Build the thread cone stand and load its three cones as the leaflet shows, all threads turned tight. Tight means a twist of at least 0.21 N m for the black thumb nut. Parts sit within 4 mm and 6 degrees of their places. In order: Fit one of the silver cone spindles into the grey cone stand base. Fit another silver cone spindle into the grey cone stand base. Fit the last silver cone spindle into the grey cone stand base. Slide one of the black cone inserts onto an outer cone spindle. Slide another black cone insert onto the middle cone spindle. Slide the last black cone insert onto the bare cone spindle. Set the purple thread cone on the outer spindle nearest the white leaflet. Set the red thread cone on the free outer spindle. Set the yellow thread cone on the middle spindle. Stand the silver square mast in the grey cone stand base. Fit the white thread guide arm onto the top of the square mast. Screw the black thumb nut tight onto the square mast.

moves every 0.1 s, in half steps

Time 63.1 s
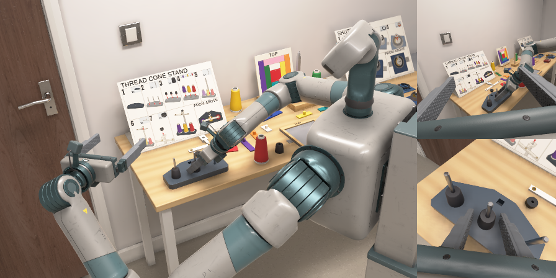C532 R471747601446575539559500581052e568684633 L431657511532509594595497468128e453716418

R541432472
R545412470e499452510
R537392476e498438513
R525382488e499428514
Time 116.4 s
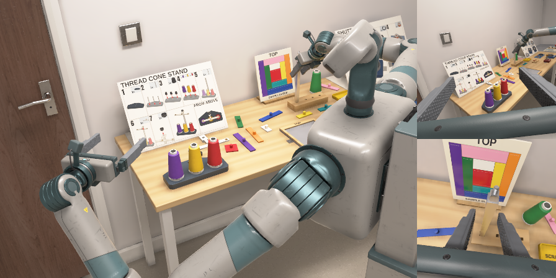C532 R586714725472575560590500543045e673659631 L431656511532510594595497468128e453716419

hold
hold
R502498499500500500460
R502498499500500500460
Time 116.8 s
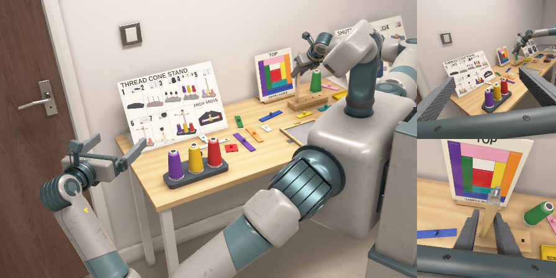C532 R586715726472575560590500543030e671660632 L431656511532510594595497468128e453716419

R501498497500500500470
hold
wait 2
R501474497
R501450497
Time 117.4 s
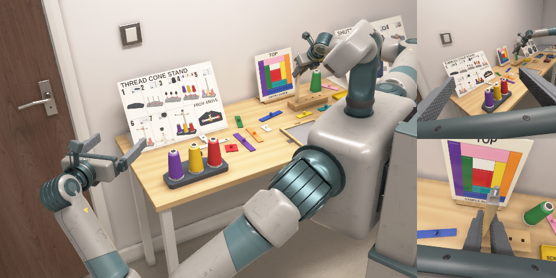C532 R586715725472575560590500543014e671660632 L431656511532510594595497468128e453716419

R502422499
R501410497
R492414491
R479428480
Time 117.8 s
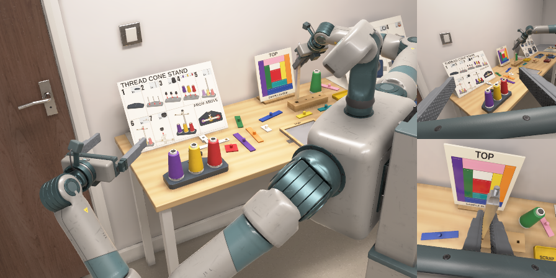C532 R585703725472575560590500543014e671658632 L431656511532510594595497468128e453716419

R457450460
R434466441
R413476421e465490520 Le499500503
R401480407e456488523
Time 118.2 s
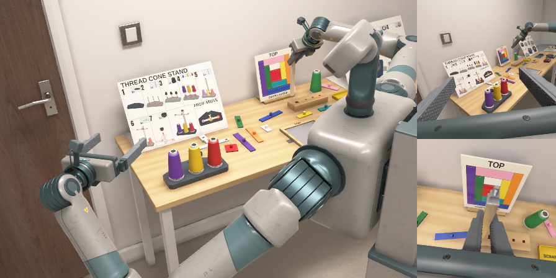C532 R577697718472575560590500543014e668657634 L431656511532510594595497468128e453716419

R392480401
R388482398
R388482398
R388482398
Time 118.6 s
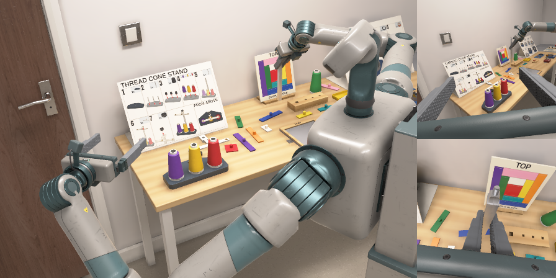C532 R560695703472575560590500543014e660656638 L431656511532510594595497468128e453716419

R388482398e409488534
R390482397e403484532
R390482397e395478530
R390482397
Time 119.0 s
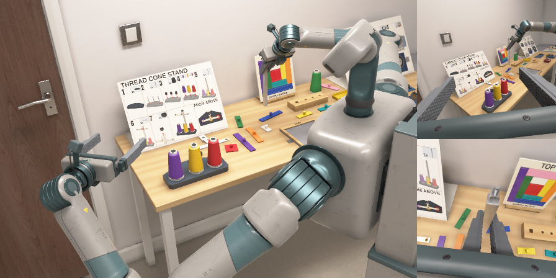C532 R543692688472575560590500543014e646654643 L431656511532510594595497468128e453716419

R388482398
R388482398
R388482398
R388482398e363482510
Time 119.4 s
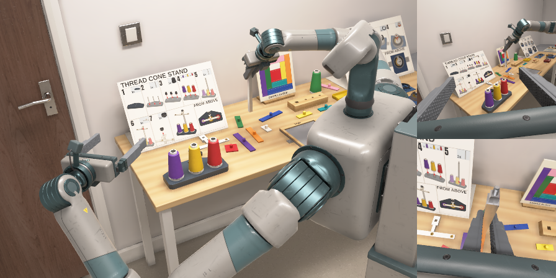C532 R528690675472575560590500543014e628651646 L431656511532510594595497468128e453717419

R388482398e360476502
R390482397
R390482397
R390484397
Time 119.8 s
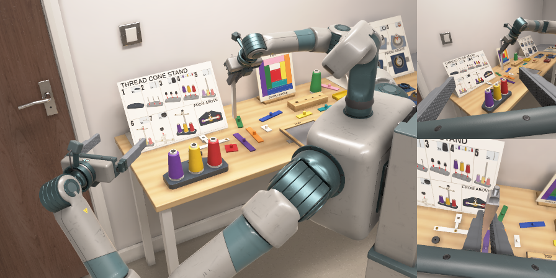C532 R511688659472575560590500543014e607648646 L431657511532510594595497468128e453717419

R388490398
R390498397e356488465
R391512399e359496459
R392524401e362502452
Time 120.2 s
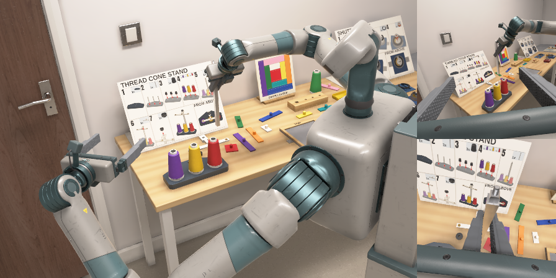C532 R493687644472575560591499542014e584645641 L431657511532509594595497468128e453716419

R396538403e369514448
R398550406
R405562411
R414568418
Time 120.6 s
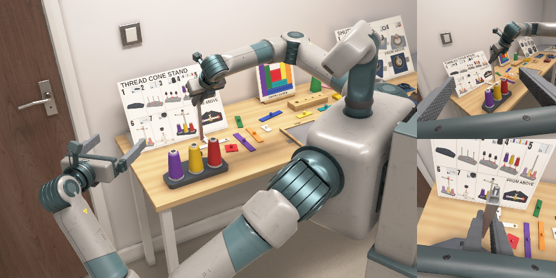C532 R475694628472575560591499542014e565648633 L430657511532509594595497468128e453717419

R429562432
R447554448
R468532468
R486518483
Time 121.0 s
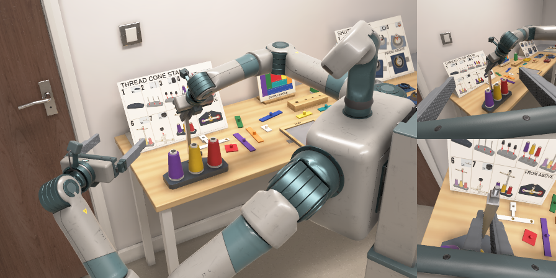C532 R465703619472575560591499542014e553654627 L430657511532509594595497468128e453716419

R497504495499500503500
R501500497
hold
hold
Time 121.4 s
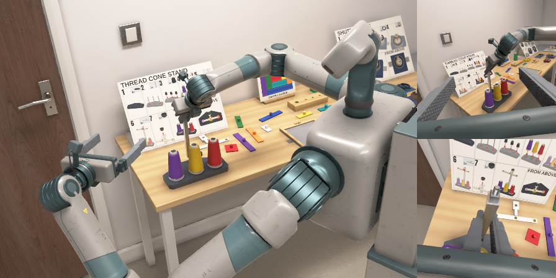C532 R464704618472575560591500543014e553654626 L431657511532509594595497468128e453717419

hold
hold
R505496501
hold
hold
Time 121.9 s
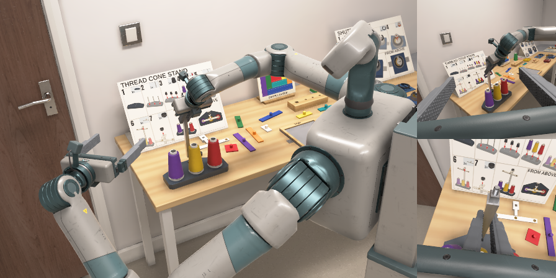C532 R464704618471575560591500543014e553654626 L431657511532509594595497468128e453717419

R505498501
hold
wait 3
R506512494
R508526491
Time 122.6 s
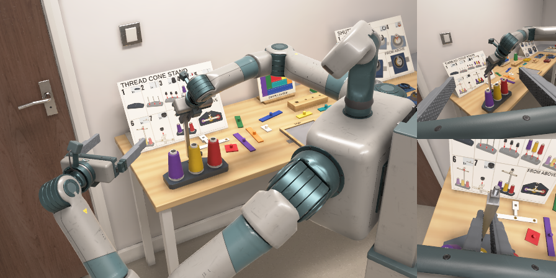C532 R464705618471575560591500543014e553655627 L431657511532509594595497468128e453717419

R508530491
R506526494
R503518498
R503514498499500498500
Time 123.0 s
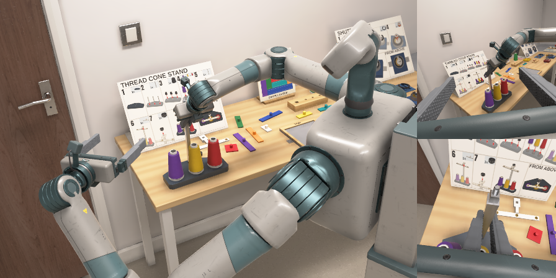C532 R465709617471575560591500542014e553657627 L431657511532509594595497468128e453717419

R503516498
R503520498
R504526500
R504530500497500499500
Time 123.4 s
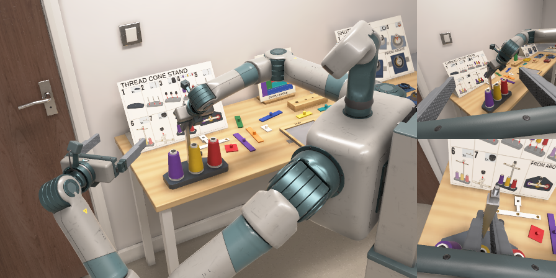C532 R465713617472575560591500542014e553659626 L431657511532509594595497468128e453717419

hold
hold
R503502498
hold
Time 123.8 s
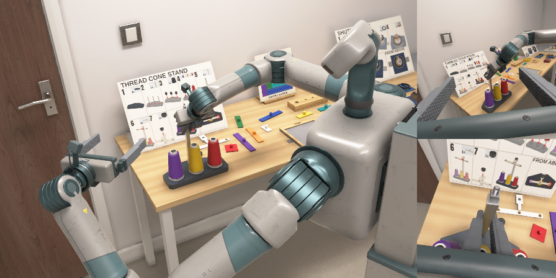C532 R465715617472575560591500542014e553661627 L431657511532509594595497468128e453717419

hold
hold
R504500500499500498529
hold
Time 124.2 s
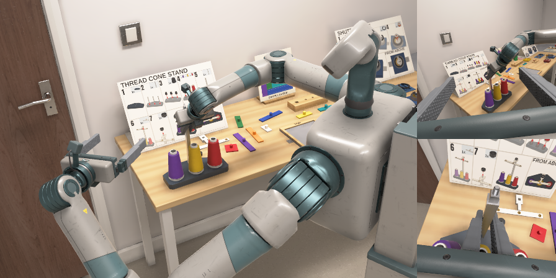C532 R465715617472575560591500542032e553661626 L431657511532509594595497468128e453717419

hold
R503498501
R503494498
R509478483
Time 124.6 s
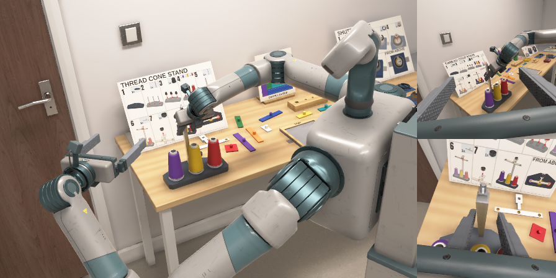C532 R465715617472575560591500542043e553661626 L431657511532509594595497468128e453717419

R517458469e495468496
R530442453e494436494
R547434445e499408494
R573448447e513392499
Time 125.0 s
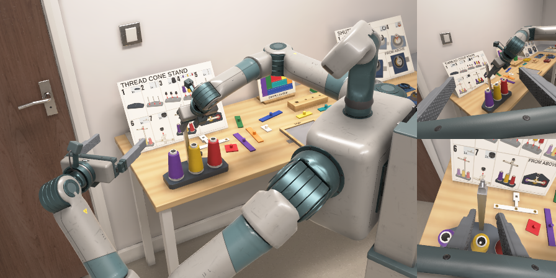C532 R469707610472575560590500543043e552653626 L431657511533509594595497468128e453717419

R600466457499500498500e530400508
R619488473e548416519
R627504492496502498509e563434529
R623520529e582464543
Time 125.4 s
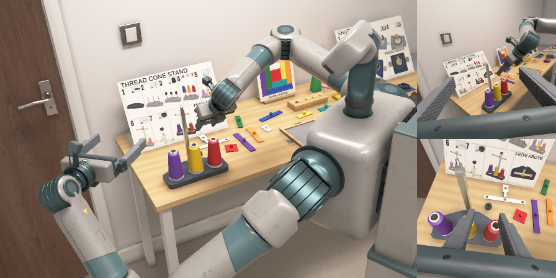C532 R486705605471575560590500543052e558639628 L431657511533509594595497468128e453716419

R610534564e602492557
R593546599
R576552620
R558556633
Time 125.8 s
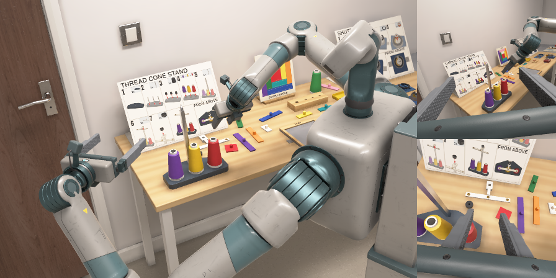C532 R499712620472576559591500542052e574639637 L431657511532509594595497468128e453716419

R540560638e609542546
R520566639
R496574634500500500500
R469584622
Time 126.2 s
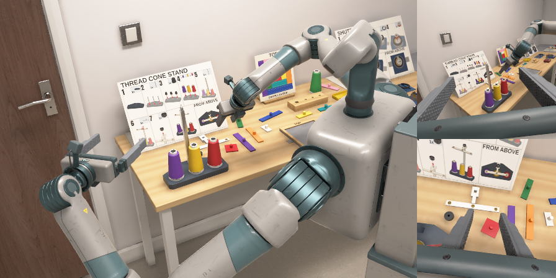C532 R502722640473576559591500542052e589646643 L431656511532509594595497468128e453716419

R443588606500500500500e481554499
R422592584e447554489
R408586564
R410572545
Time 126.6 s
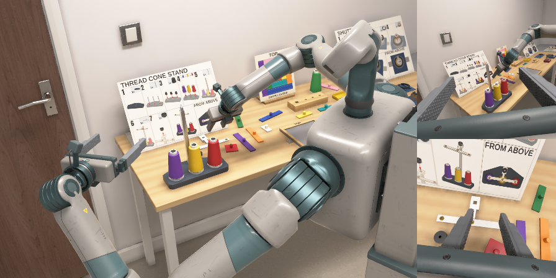C532 R490736654474577558591499542052e585654642 L431657511532510594595497468128e453717419

R424556528
R450536513
hold
hold
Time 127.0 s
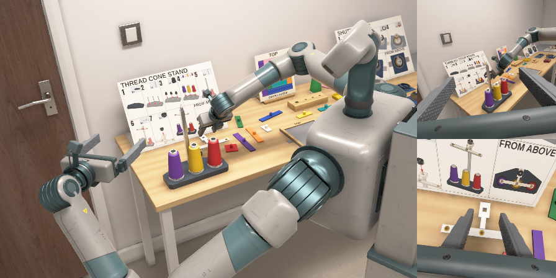C532 R483742657474577559591499542052e577660640 L431657511532509594595497468128e453716419

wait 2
R500498500
R498500501
R496510509498500501500
R489524518
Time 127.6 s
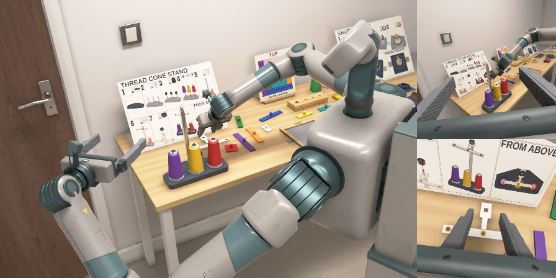C532 R482743657473576559591500542052e576660640 L431657511532509594595497468128e453717419

R486540529
R483548535
R484546537e481530490
R487538530e483522491
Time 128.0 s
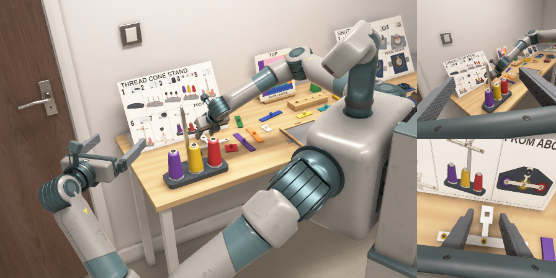C532 R479749662473577558591500542052e574665639 L431657511532509594595497468128e453717419

R493524520
hold
hold
R501500502500498500460
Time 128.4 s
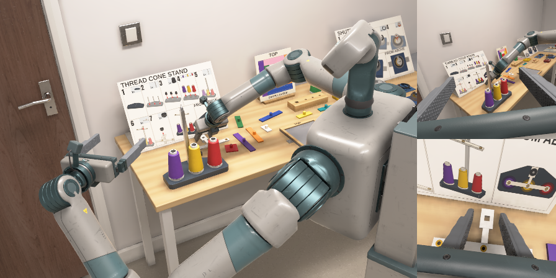C532 R478753664473577558591500542052e573666638 L431657511532509594595497468128e453716419

R503498501500498500460
R503498501500500500460
hold
R502498499
hold
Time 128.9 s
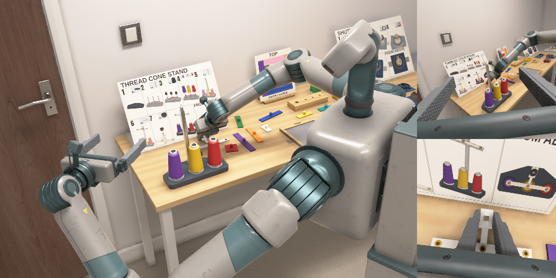C532 R478753664473577558591500542025e573666638 L431657511532509594595497468128e453716419

hold
hold
R503474501
R505450497
R514424488
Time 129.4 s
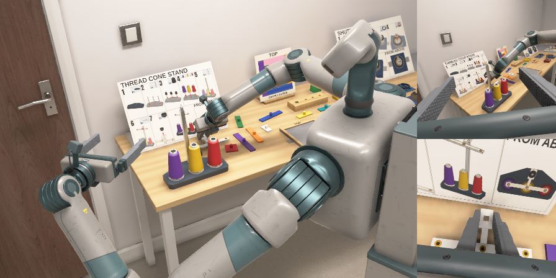C532 R478750664473577558591500542025e574665638 L431657511532509594595497468128e453716419

R524410470
R538400453e530438513 Le499500503
R547392438e537432513
R554388430e535426510
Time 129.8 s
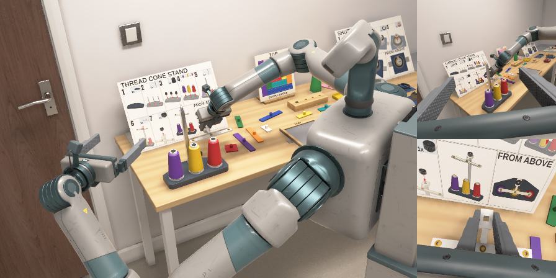C532 R482736658472577558591500542025e579656640 L431657511532509594595497468128e453716419

R558386425
R559386422
R558384420
R552384417
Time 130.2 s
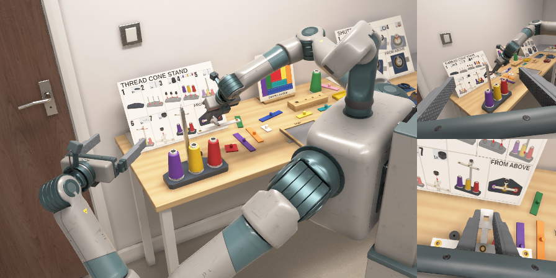C532 R490719647472577558591500542025e584646641 L431657511533509594595497468128e453717419

R542384413e506428490
R527388406499500498500e485428481
R508392401e466426473
R484400396e441430462
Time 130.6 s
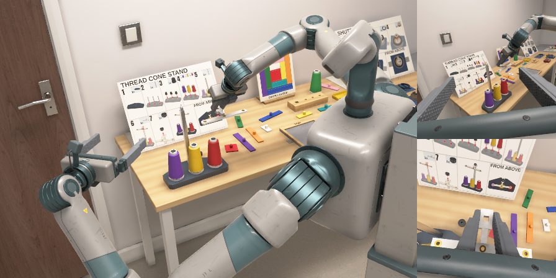C532 R495702633472577558590501543025e584635639 L431656511532509594595497468128e453716419

R462406393500500500500e422436453
R441418393e404442442
R426428395e395452434
R417438400e392462428
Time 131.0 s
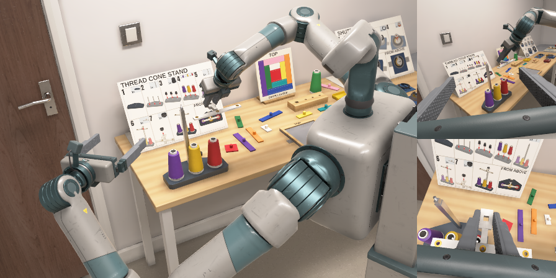C532 R489690619472577558590500543025e571625631 L431657511532509594595497468128e453716419

R417446407e398468427
R426456423e414476434
R442466439e434482446
R464478461
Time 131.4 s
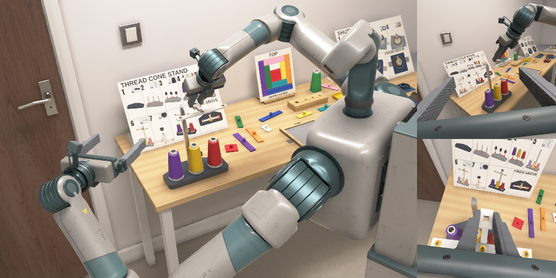C532 R476682605473577558591500542025e557620621 L430657511532509594595497468128e453716419

hold
hold
R501496497
hold
hold
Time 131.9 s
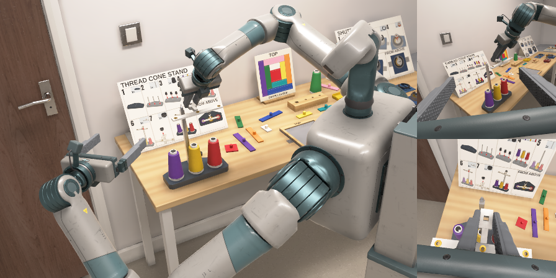C532 R473680602472577558590500543025e555619619 L431657511532509594595497468128e453716419

R492500514
R478500531
R467502547
R460502555
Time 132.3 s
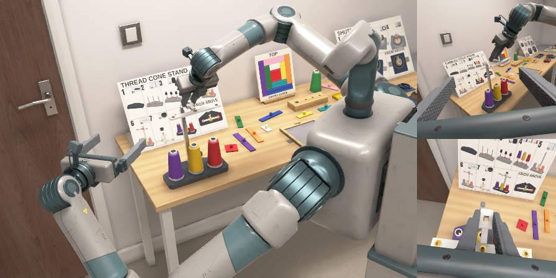C532 R471680604473577558590500543025e555620619 L431657511532509594595497468128e453716419

R461504552
R466504545
R477504532
R488506519
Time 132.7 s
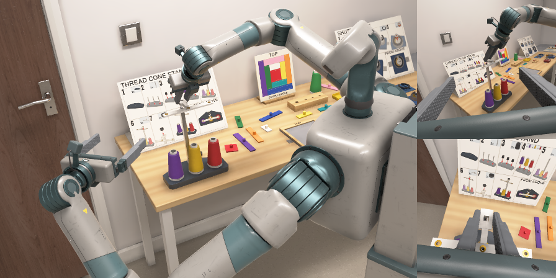C532 R464681612473577558591500542025e554623619 L431657511532509594595497468128e453716419

R498510508
R502514503
R503518501
R504524500
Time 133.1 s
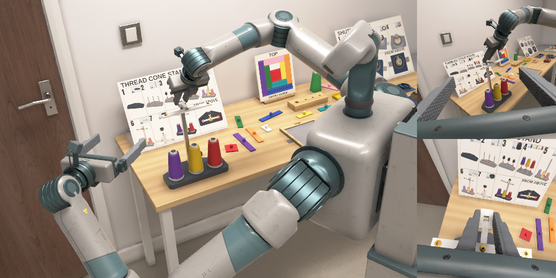C532 R463683613472577558590500543025e554624620 L431657511532509594595497468128e453716419

R504526500
R508524502
R516520504
R523516508
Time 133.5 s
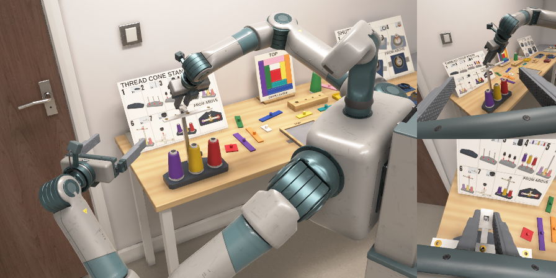C532 R464687613472577558590500543025e553627621 L430657511532509594595497468128e453716419

R520510507500502500500
R515504505
hold
hold
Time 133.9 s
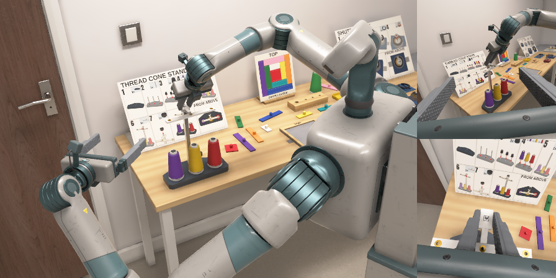C532 R466688614473577558591500542025e555627622 L431657511532509594595497468128e453716419

hold
hold
R503498501500500500519
hold
hold
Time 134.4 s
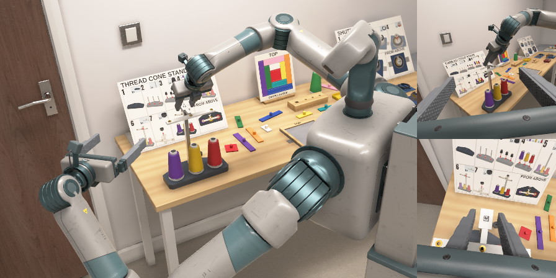C532 R466689614473577558591500542044e555627622 L431657511532509594595497468128e453716419

hold
R505496497
R510480485
R517462474500498500497e501472490
R519450468500494500500
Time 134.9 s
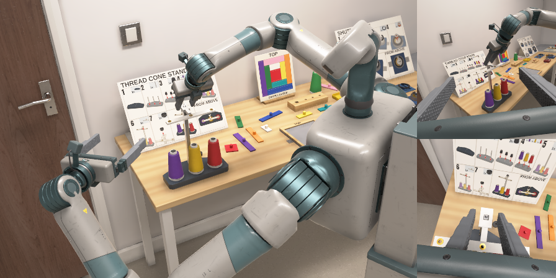C532 R467687613473577558591500542042e555626622 L431657511532509594595497468128e453716419

R522450474500488500500
R521462493500476500500
R521474516500464500500
R521480536501446502500
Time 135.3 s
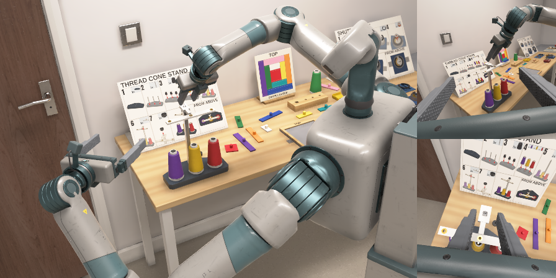C532 R469680610467577555586500551041e560622624 L431657510532509594595497468128e453716419

R524482551501432502500
R526480557501420502500
R529480559501416502500e654538575
R530482556501414502500
